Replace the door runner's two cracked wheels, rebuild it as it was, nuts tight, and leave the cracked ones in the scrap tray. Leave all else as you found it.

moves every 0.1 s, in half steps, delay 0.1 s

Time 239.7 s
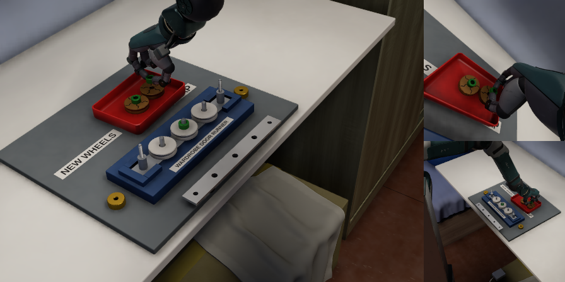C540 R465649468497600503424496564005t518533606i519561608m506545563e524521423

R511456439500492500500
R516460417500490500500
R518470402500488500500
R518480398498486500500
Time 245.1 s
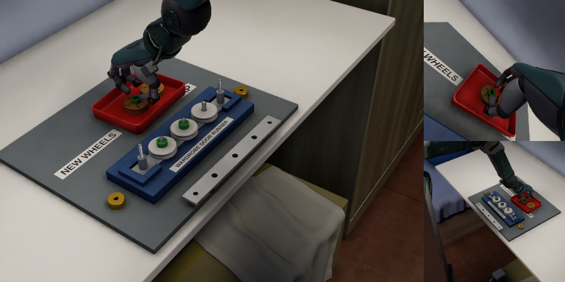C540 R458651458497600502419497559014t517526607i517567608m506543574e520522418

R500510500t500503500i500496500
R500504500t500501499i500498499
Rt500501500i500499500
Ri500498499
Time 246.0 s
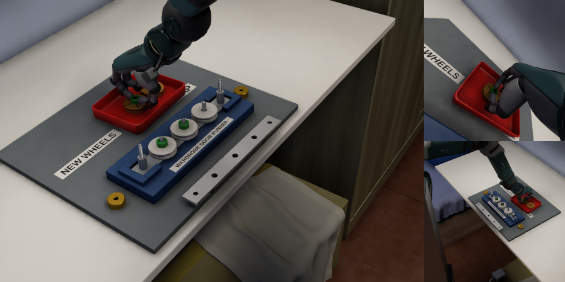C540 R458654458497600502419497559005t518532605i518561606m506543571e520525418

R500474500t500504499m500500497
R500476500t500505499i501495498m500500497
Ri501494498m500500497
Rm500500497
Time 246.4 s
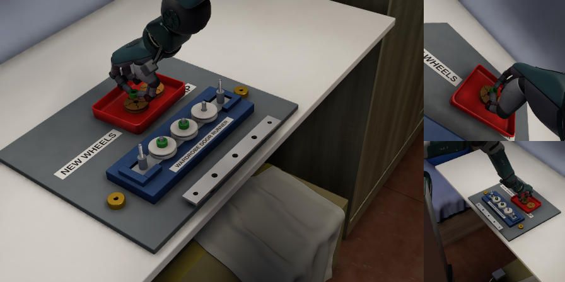C540 R458650458497600502419497559005t517533606i518561607m506543567e519521418

hold
R502498498t501505498m500501498
R511480495
R526462489500502500500
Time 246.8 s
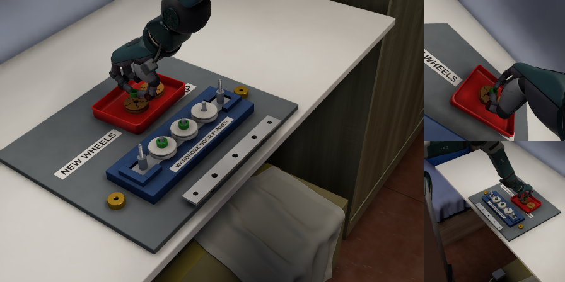C540 R459649458497600502419497559005t517533606i518560607m506544564e519519418

R549456479
R571460468500504500500
R584470461
R588482460498504498500
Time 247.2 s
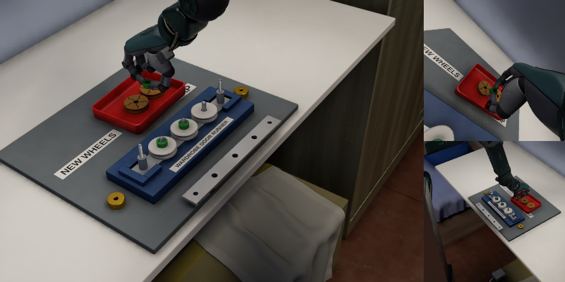C540 R468642454497600502420496560005t517533606i518560607m506544563e520508419

R586496462498504498500
R580506465500506500500
R562516474500504500500
R541522484
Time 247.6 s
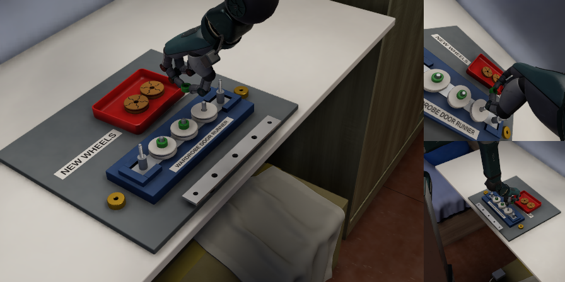C540 R487640445497600502422496563005t517533606i518560607m506544563e523502421

R519516493
hold
hold
R500502500
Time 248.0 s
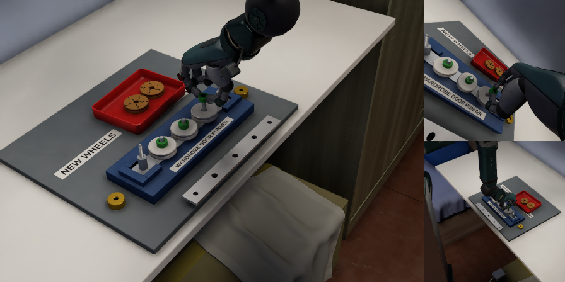C540 R490643444497600502422497563005t517533606i518560607m506544563e523503421

R500506498
R498510498
R498514500
R500520500
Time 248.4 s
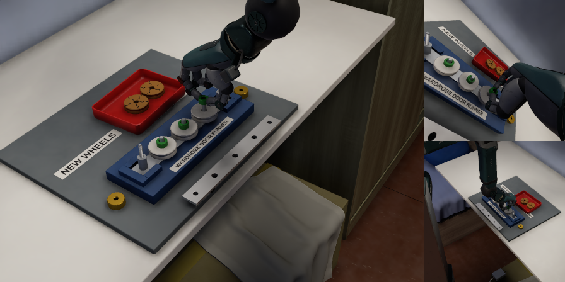C540 R490644443497600502422497563005t517533606i518560607m506544563e523505421

R502522500
R500516500
hold
hold
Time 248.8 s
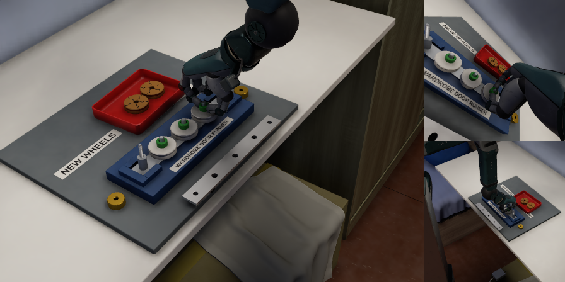C540 R490648444498600502422497563005t517533606i518560607m506544563e523508422

hold
Rt500503499i500497499
Rt500500499i500499500
Rt500498500i500502500
Rt500495501i500504499
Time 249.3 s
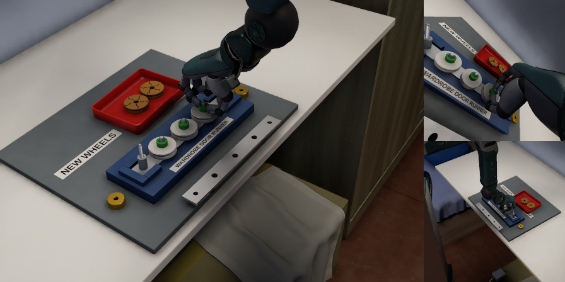C540 R490648443497600502422497563006t517532606i518561608m506544563e523508422

Rt500494500i500506499m500499503
Rt500495500i499505500m500500506
Rt500498500m500500506
Rm500500506
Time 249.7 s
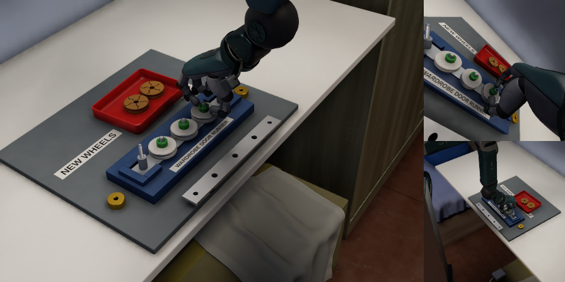C540 R490648444497600502422497563014t517526606i518566607m506544566e523508422

R500488500t500501500m500499505
R500472500
R500468500m500500502
R502482498
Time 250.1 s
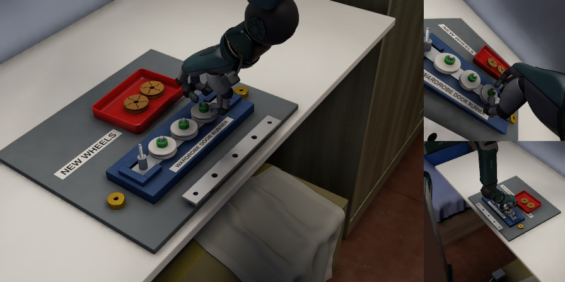C540 R490644444497600502422496563014t517527607i517567608m506543573e523504421

hold
R500500500m500500501
hold
hold
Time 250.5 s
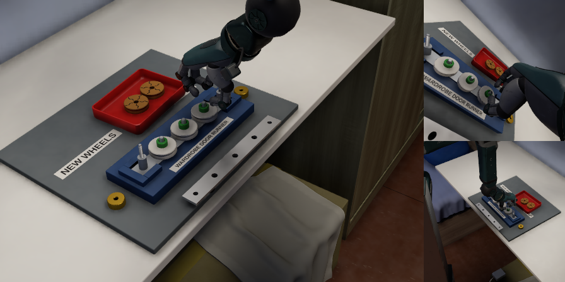C540 R490643443498600502422497563014t517527606i517567608m506543574e523504421

hold
Rt501498504i500504506m500500504
Rt501488513i500515515m499505522
Rt500474518i503529517m498528544
Rt499467512i504529510m499552544
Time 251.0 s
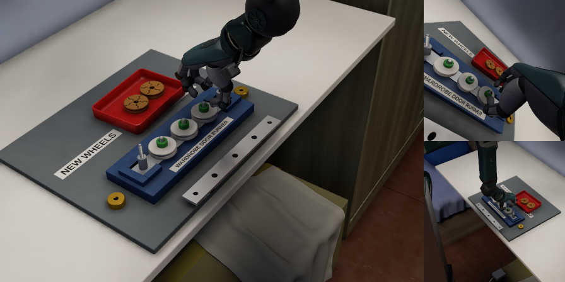C540 R490643443497600502422497563019t518524611i517573615m506543581e523504421

Rt499473504i505521502m499553528
Rt498486499i505509499m503539508
Rt498493499i503505499m502519501
hold
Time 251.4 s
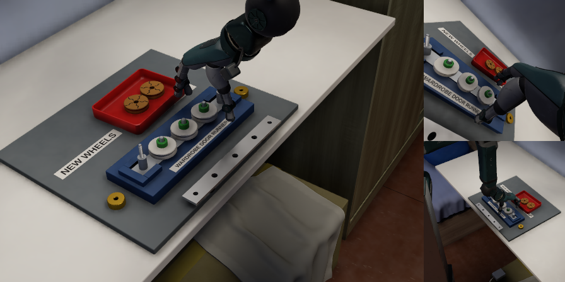C540 R490643443497600502422497563096t516490623i523604625m505601626e523504421

hold
hold
R503490492t500512501i500485501m500488499
R508482483
R514480476498500502500t500515501i500487501m500489500
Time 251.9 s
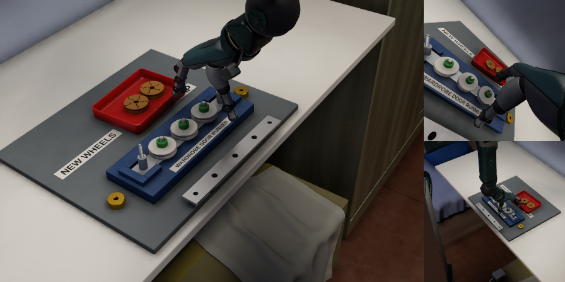C540 R490642443497600502422497563096t515490624i523603625m506604626e523503421

R514486472t500512500i500489500m500488500
R515492468t500513500i500488500m500488500
R517494468500498502500t500513500m500488500
R517496468t500511500i500489500m500488500
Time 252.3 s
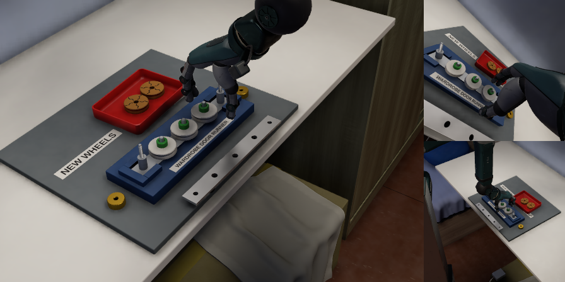C540 R493639437497600501422497563063t515507624i523584626m506587625e523500419

R517498468498498500500t500510500i500495500m500488500
R515502468t500503500i500495500m500495500
R514504470498498502500t500502500i500496500m500496500
R517506468t500503500m500498500
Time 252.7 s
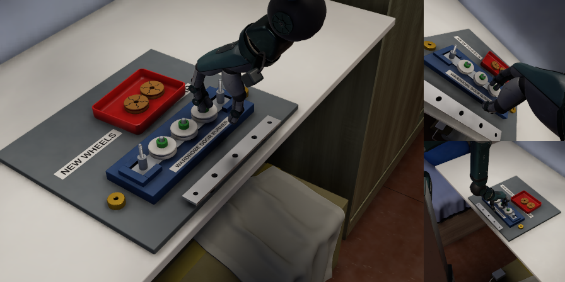C540 R496639431496600500421497562040t515519624i523575626m506574625e521499418

R516506470i500498500
R514510470498498500500
R514514472498498500500t500503499i500498499m500498499
R514520472t500501500i501500500m500499500
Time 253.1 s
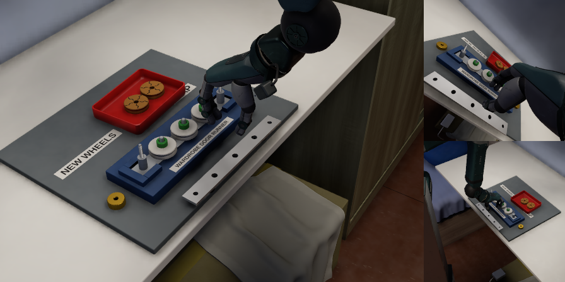C540 R500641424495600499421497561035t515522624i523572626m506572625e519502416

R512522475498498502500m500500501
R509526481t500499500m500501500
R506526487m500501500
R503518492
